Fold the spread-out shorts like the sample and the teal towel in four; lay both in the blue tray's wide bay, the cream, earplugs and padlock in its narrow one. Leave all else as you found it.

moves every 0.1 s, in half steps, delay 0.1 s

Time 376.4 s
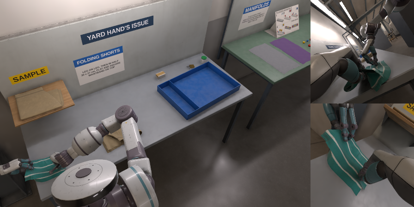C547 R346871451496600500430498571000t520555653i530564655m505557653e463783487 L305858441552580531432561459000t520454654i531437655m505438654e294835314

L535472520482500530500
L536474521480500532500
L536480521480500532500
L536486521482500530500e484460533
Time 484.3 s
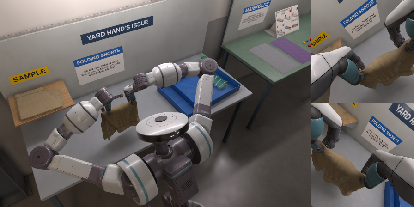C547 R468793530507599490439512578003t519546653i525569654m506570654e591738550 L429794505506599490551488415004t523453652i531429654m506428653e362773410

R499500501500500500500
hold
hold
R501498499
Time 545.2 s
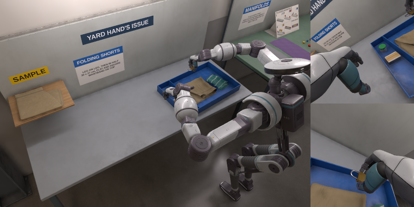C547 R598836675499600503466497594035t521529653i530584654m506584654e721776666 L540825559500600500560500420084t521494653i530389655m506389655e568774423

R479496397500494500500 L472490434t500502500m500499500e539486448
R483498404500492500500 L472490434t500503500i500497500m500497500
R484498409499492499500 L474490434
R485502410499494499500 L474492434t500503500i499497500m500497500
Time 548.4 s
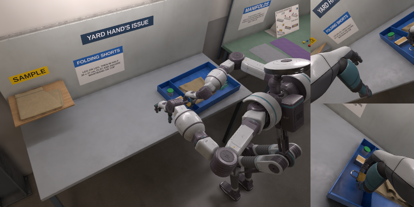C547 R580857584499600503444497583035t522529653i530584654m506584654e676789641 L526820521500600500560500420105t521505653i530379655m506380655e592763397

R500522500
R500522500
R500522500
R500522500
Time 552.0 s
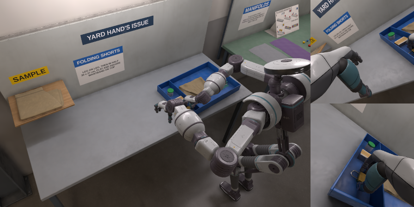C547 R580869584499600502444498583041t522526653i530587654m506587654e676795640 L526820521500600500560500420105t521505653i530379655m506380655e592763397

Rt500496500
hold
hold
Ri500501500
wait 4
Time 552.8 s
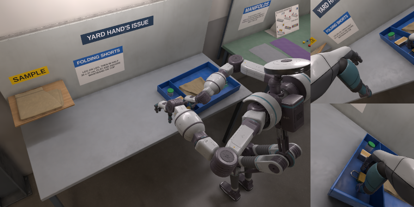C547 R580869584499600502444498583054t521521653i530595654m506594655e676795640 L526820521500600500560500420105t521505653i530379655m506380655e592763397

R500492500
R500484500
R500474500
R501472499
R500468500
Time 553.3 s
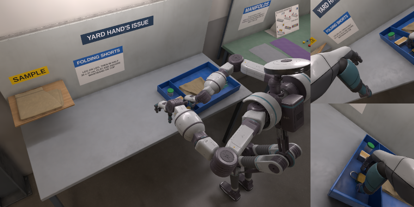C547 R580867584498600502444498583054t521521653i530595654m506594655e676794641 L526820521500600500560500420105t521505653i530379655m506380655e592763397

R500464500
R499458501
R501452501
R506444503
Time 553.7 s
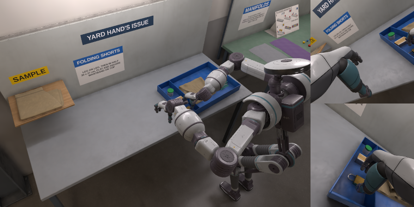C547 R580860584498600502444497583054t521521653i530595654m506594655e676790641 L526820521500600500560500420105t521505653i530379655m506380655e592763397

R508434506
R511430509
R514432512t500499500i500501500m500502500
R522442515t500498500i500502500m500503500
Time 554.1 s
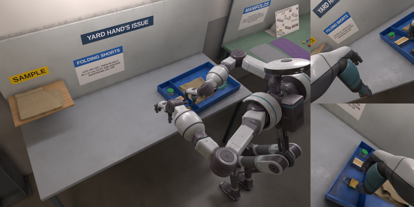C547 R581847586498600502444497583054t521521653i530595654m506594655e678782643 L526820521500600500560500420105t521505653i530379655m506380655e592763397

R530450521499498499500t500499500i500501500m500502500e530478524
R544458530t500496500i500504500m500504500e543482531
R556460541499496499500t500499500i500501500m500501500e559480541
R572460551t500496500i500504500m500504500e577478548
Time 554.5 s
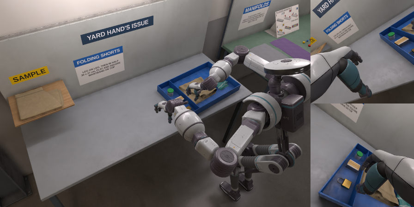C547 R587837589499600501444498583058t521519653i530597654m506597655e684777648 L526820520500600500560500420105t521505653i530379655m506380655e592763397

R581464559500496497500t500499500i500501500m500501500
R587470562t500496500i500504500m500504500
R588472563497498497500t500499500i500501500m500501500
R588476563497498497500t500496500i500504500m500504500
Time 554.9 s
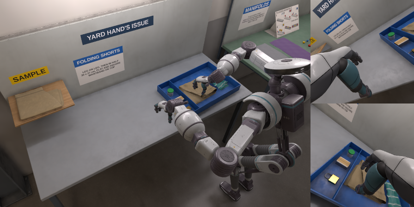C547 R603829600499600502442498581064t521516653i530600654m506600655e701773658 L526820521500600500560500420105t521505653i530379655m506380655e592763397

R584478561t500499500i500501500m500501500
R580482557499498499500t500496500i500504500m500504500
R573484553t500499500i500501500m500501500
R569486551t500496500i500504500m500504500
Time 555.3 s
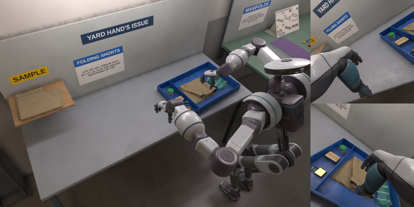C547 R620825612499600500440499580069t521513654i530603654m506603655e722770666 L526820521500600500560500420105t521505653i530379655m506380655e592763397

R565488549t500499500i499501500m500501500
R562488549t500495500i499504500m500504500
R559490546t500498500i500501500m500501500
R556490543t500495500i500505500m500504500
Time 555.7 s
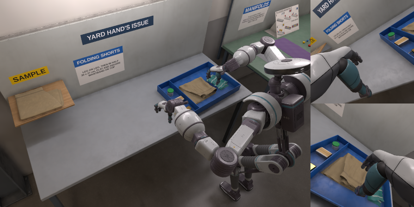C547 R633822622500600500440500580075t521511654i530606654m506606655e741770670 L526820521500600500560500420105t521505653i530379655m506380655e592763397

R556492541t500498500i500502500m500502500
R552494539501500499500t500495500i500505500m500505500
R549494536t500498500i500502500m500502500
R545496534t500495500i500505500m500505500
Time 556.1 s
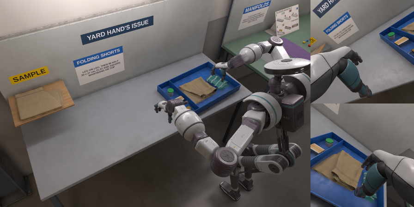C547 R644820630500600500440500580083t521506654i530610655m506610655e758770670 L526820521500600500560500420105t521505653i530379655m506380655e592763397

R542496534t500498500i500502500m500502500
R538500530t500495500i500505500m500505500
R534500525t500493500i500507500m500507500
R522500515t500493500i500507500m500507500
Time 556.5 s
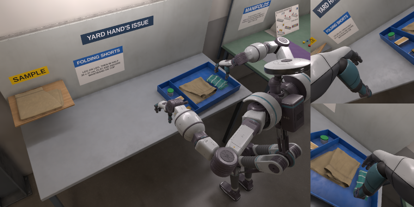C547 R653820637500600500440500580091t521502654i530614655m506614655e771771669 L526820521500600500560500420105t521505653i530379655m506380655e592763397

hold
hold
R497500500
hold
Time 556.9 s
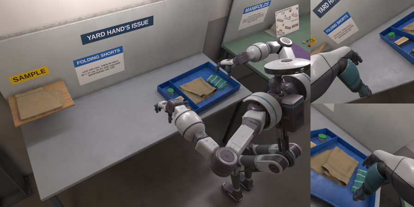C547 R656820639500600500440500580105t521495654i530621655m506620655e775771669 L526820521500600500560500420105t521505653i530379655m506380655e592763397

B497500500
B487500500
B473500500
B458500500
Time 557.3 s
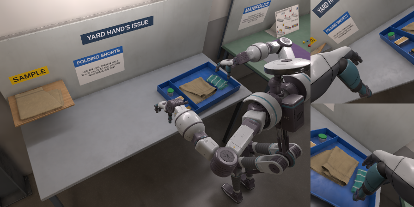C547 R656820638500600500440500580105t521495654i530621655m506621655e776771667 L526820520500600499560499420105t521505653i530379655m506380655e592763396

B446500500
B438500500
B433500500
B433500499
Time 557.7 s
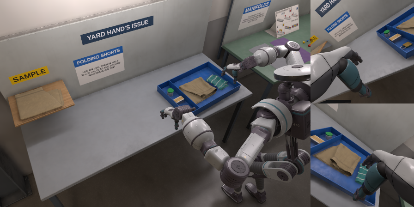C547 R668820622500600500440500580105t521495654i530621655m506621655e787771652 L538820503500600499560499420105t521505653i530379655m506380655e604763380

B437500499
B444500500
B454500500
B466500500
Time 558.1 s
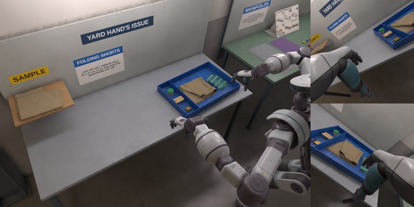C547 R683819601500600501440499580105t521495654i530621655m506621655e802771631 L553820482500600500560500420105t521505653i530379655m506380655e618763360

B481500500
hold
hold
hold
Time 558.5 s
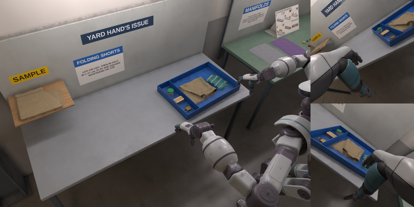C547 R689819592500600501440499580105t521495654i530621655m506621655e808771623 L559819474500600500560500420105t521505653i530379655m506380655e624763352

hold
hold
hold
hold
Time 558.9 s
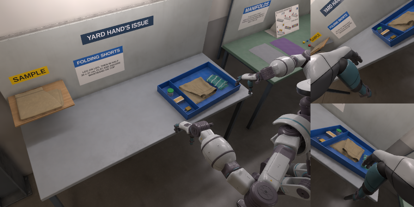C547 R688820594500600500440500580105t521495654i530621655m506621655e807771623 L558820476500600499560499420105t521505653i530379655m506380655e624763352

hold
hold
hold
hold
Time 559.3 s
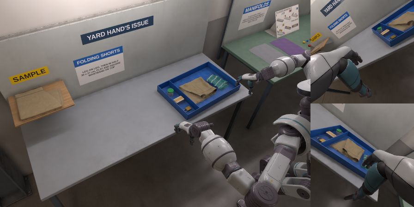C547 R688820594500600500440500580105t521495654i530621655m506621655e808771623 L558820475500600499560499420105t521505653i530379655m506380655e624763352

hold
hold
hold
hold
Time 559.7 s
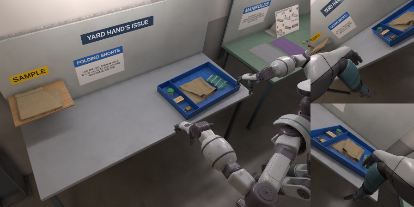C547 R688820594500600500440500580105t521495654i530621655m506621655e808771623 L558820475500600500560500420105t521505653i530379655m506380655e624763352

hold
hold
hold
hold
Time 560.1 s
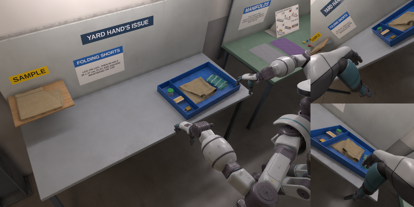C547 R688820594500600500440500580105t521495654i530621655m506621655e808771623 L558820475500600500560500420105t521505653i530379655m506380655e624763352

hold
hold
hold
hold
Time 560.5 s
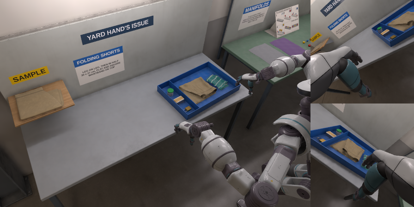C547 R688820594500600500440500580105t521495654i530621655m506621655e808771623 L558820475500600500560500420105t521505653i530379655m506380655e624763352

done
